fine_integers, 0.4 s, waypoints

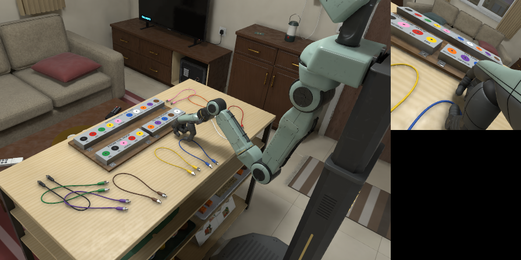R 592 28 11, 4 18 -98, 100 3 5, 11, tips 22 35 129, 24 78 131, 8 52 89, -13 48 80. Base. Camera -179 964 931, 49 -65 -58, -76 -64 9
59174,2764,1097,-21150,-21834,-2412,1085,2238,3504,12857,2366,7753,13081,787,5245,8943,-1322,4833,7985,0,0,0

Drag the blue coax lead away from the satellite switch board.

59132,3059,-840,-21164,-21836,-2466,1071,2219,3551,12914,2362,7767,13088,786,5253,8941,-1320,4833,7995,2,0,-1
